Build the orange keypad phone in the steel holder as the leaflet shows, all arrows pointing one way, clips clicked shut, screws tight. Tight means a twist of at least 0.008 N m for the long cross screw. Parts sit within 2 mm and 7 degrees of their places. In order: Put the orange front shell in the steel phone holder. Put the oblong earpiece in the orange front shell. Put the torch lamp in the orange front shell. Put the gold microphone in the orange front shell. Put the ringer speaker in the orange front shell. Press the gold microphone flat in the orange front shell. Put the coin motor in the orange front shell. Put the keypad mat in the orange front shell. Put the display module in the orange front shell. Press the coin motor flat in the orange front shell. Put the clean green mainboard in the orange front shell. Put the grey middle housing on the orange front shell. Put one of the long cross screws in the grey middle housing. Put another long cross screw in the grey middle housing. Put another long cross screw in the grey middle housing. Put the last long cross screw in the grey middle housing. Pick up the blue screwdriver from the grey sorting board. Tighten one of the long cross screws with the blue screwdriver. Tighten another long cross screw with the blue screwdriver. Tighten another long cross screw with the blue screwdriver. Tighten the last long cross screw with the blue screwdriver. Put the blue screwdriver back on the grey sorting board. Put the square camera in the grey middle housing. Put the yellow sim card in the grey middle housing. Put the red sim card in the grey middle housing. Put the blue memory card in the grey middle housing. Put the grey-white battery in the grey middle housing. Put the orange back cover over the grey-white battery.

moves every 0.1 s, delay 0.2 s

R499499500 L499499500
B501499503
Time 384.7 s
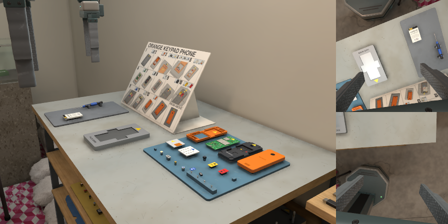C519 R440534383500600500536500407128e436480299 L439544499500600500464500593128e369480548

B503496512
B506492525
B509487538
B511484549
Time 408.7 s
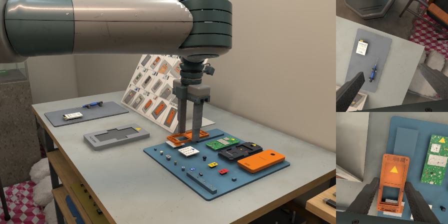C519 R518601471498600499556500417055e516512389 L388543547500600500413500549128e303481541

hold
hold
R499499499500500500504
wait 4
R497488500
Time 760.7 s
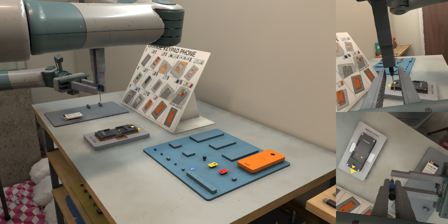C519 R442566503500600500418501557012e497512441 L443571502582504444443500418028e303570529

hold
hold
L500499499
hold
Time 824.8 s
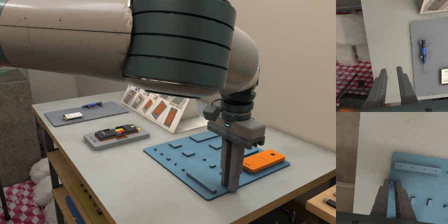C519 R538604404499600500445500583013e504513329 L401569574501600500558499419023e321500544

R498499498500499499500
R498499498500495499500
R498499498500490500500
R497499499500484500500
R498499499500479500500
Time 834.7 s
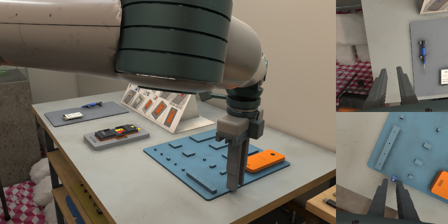C519 R541600399500600501574500568019e502511326 L401569574500600500559499419023e321500544

hold
hold
hold
R499502500
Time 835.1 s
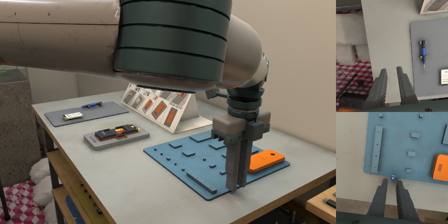C519 R541600399500600501583500556019e502510326 L401569574500600500559499419023e321500544

R500505500
R500507500
R499507500
R499506500
R499505500
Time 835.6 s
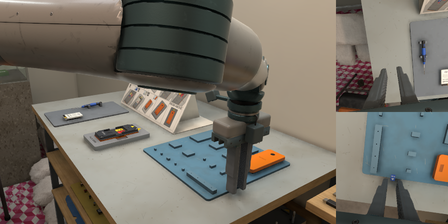C519 R541603399500600500583500556019e503511326 L401569574500600500559499419023e321500544

R499503500
R499502499
R499501499
hold
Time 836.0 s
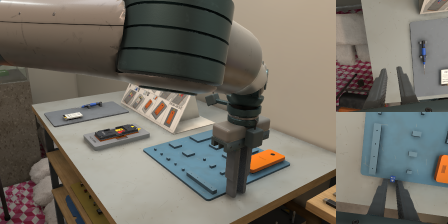C519 R541604399500600500583500556019e503511327 L401569574500600500559499419023e321500544

hold
hold
R498499500500501500497
hold
R498499500500500500497
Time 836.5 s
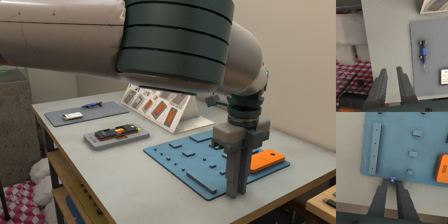C519 R541605399500600501583500556016e503511327 L401569574500600500559499419023e321500544

hold
R499498500500500499497
hold
R499498499500500500497
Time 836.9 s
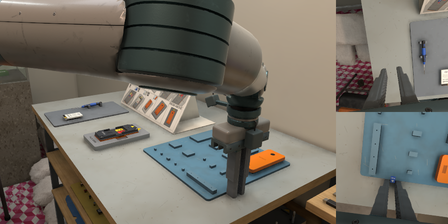C519 R541605399500600500583500556011e503511327 L401569574500600500559499419023e321500544

hold
R499499499500500500497
hold
hold
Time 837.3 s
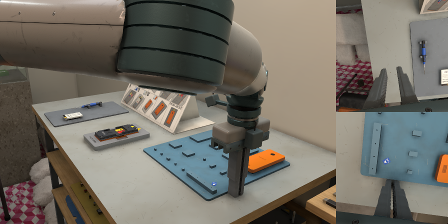C519 R541605399500600500583500556000e503511327 L401569574500600500559499419023e321500544

hold
R499491500500486500500
R498483500500472500510
R495480503500457500500
R491483505500449500510
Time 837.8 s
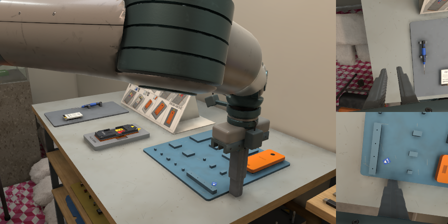C519 R541604399500600500578500562000e503511326 L401569574500600500559499419023e321500544

R487490508500444500500
R485495510500442499504
R484498511500441499500
R483498512500442500500
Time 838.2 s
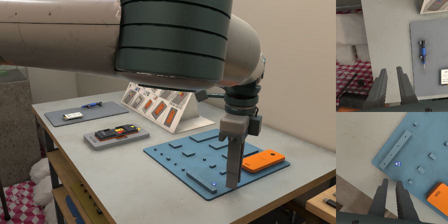C519 R539599401500600500536500593019e502510326 L401569574500600500559499419023e321500544

R483498511500447500500
R483499511500455500500
R488499507500470500500
hold
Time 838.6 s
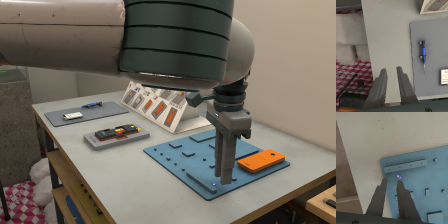C519 R533599405500600500461500592023e503511328 L401569574500600500559499419023e321500544

hold
hold
hold
R498500501500491500492
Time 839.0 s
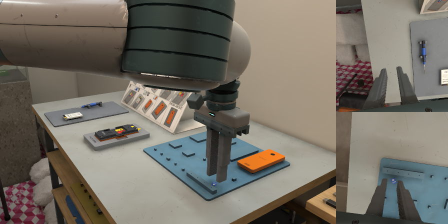C519 R531599407500600500444500583023e504511328 L401569574500600500559499419023e321500544

R498501502500481500500
R497502502500472500500
R497503502500467500500
R497504502500467500500
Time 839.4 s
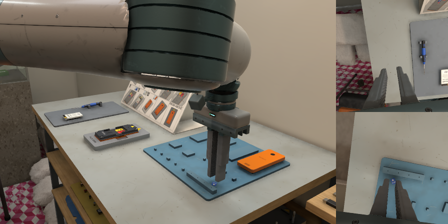C519 R530599407500600500434500575015e504511329 L401569574500600500559499419023e321500544

R497505503500471500500
R498506502500481500500
R499506501
R499505499
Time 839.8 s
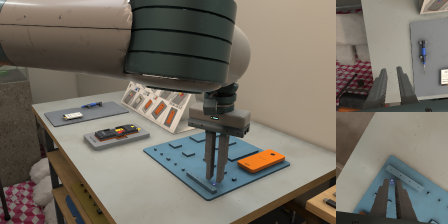C519 R530601408500600500412500548015e504512329 L401569574500600500559499419023e321500544

R499503499
R499502499
R499502500
hold
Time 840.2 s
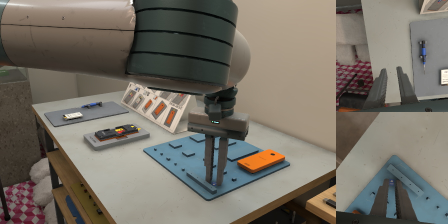C519 R530603408500600500409500541015e505512330 L401569574500600500559499419023e321500544

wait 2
R500500499
hold
R502500498
R504500497
R506500497500498500500
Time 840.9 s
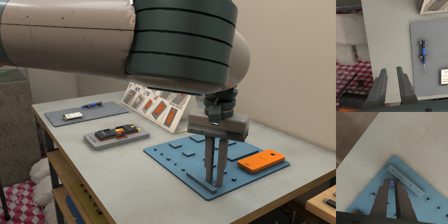C519 R530604408500600500409500541014e505512330 L401569574500600500559499419023e321500544

R506500496500496500500
R505500497500489500500
R504500498500483499500
R504500499500476499500
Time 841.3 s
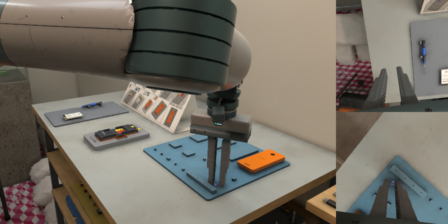C519 R532604407500600500407500538014e505512330 L401569574500600500559499419023e321500544

R503500499500472500500
R502500499500468500500
R501500499500466500500
R499500500500464500500
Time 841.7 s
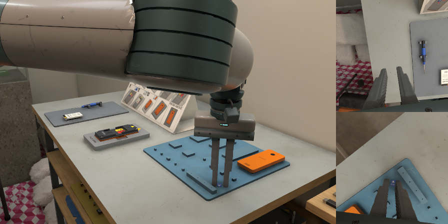C519 R534604407500600500401500510015e505512330 L401569574500600500559499419023e321500544

R498500500500464500500
R498500500500463500500
R497500500500463500500
R497500499500466500500
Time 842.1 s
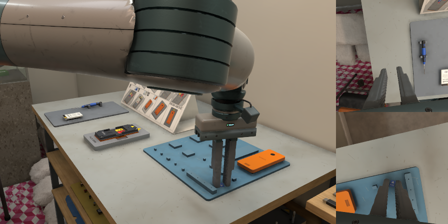C519 R534604407500600500404500473015e505512330 L401569574500600500559499419023e321500544

R497500499500469500500
R498500499500475500500
R498500499500481500500
R499500499500489500500
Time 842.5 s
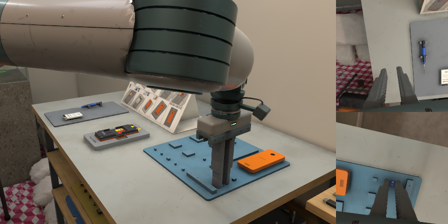C519 R533604407500600500426500433015e505512330 L401569574500600500559499419023e321500544

hold
hold
hold
R499498499500502500500
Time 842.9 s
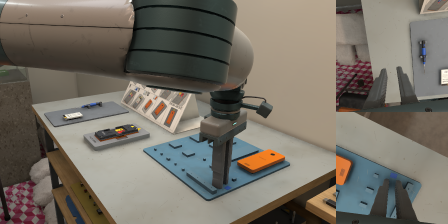C519 R533604407500600500436500423014e505512330 L401569574500600500559499419023e321500544

R499496499500505500507
R499494499500511500500
R500491499500518500500
R503492497500522500500
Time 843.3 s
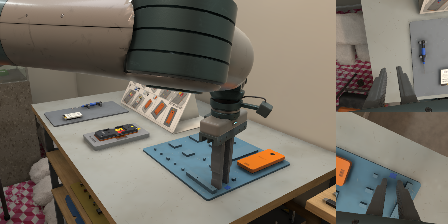C519 R533603406500600500432500427021e504512330 L402569574500600500559499419023e321500544

R506493494500525499500
R505496494500534499500
R503497495500544500500
R501498498500551500500
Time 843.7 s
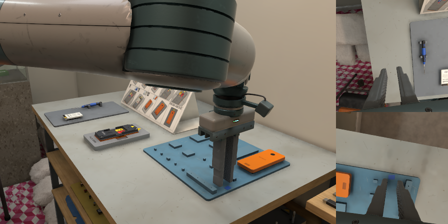C519 R535601405500600500416500446021e504511329 L401569574500600500559499419023e321500544

R500498499500554500500
R499498499500554500500
R500499498500555500500
R500499498500555500500
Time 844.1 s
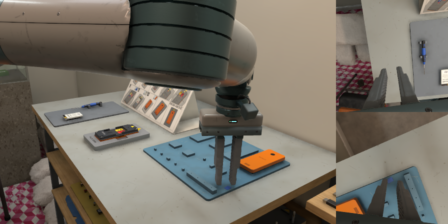C519 R536601405500600500401500512022e504510329 L401569574500600500559499419023e321500544

R500498498500554499500
R501497497500547499500
R503497496500538499500
R503498497500524500500
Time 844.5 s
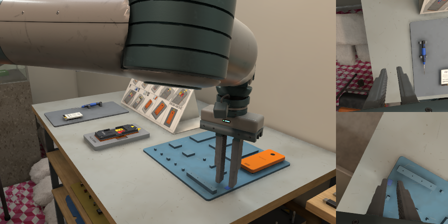C519 R536601404500600500428500569021e504510328 L401569574500600500559499419023e321500544

R501498498500512500500
hold
hold
hold
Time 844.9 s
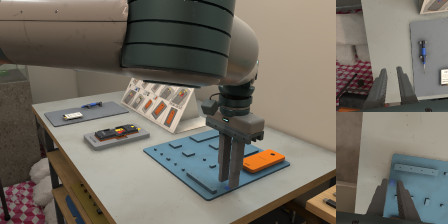C519 R537600403500600500445500583021e504510328 L401569574500600500559499419023e321500544

R498502500
R498505500
R498507500
R498506499
R499505499
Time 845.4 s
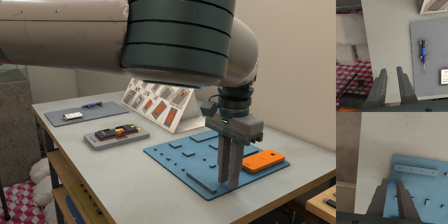C519 R537602403500600500444500583021e504510328 L401569574500600500559499419023e321500544

R499503499
R499502500
hold
R499500499
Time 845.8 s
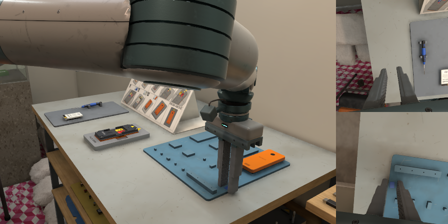C519 R537604403500600500444500583021e504510328 L401569574500600500559499419023e321500544

R500500498
R500500497
R501500496
R501500496
R501500496
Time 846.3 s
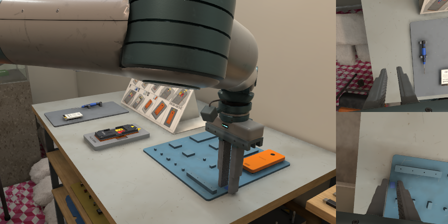C519 R537604403500600500444500583022e504510328 L401569574500600500559499419023e321500544

R501500496
R501500496
R501500496
hold
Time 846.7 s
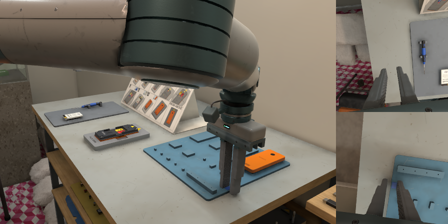C519 R538604401500600500444500583022e503510328 L401569574500600500559499419023e321500544

R500500497
R500500497
hold
R500500498
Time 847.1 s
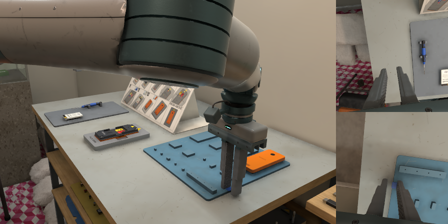C519 R539604401500600500444500583022e503510327 L401569574500600500559499419023e321500544

hold
hold
hold
R498499500
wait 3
R499499499
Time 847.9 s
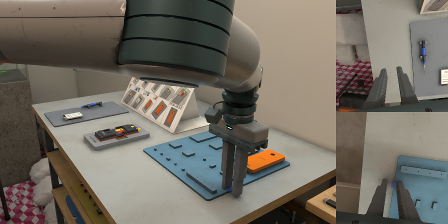C519 R539604400500600500444500583021e503509327 L401569574500600500559499419023e321500544

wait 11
R499499499
hold
hold
hold
R498498500
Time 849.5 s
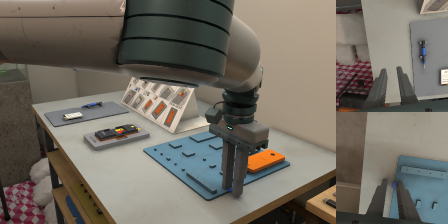C519 R539604400500600500444500583022e503509327 L401569574500600500559499419023e321500544

R498498501
hold
hold
hold
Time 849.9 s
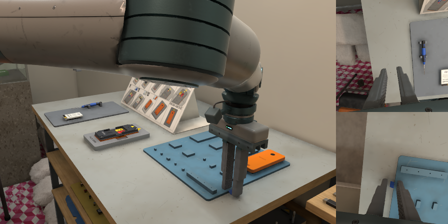C519 R539604400500600500444500583021e503509327 L401569574500600500559499419023e321500544

R499496500
R499494499500498500495
R502493495500489500500
R504495492500478500492
R504497492500462500500
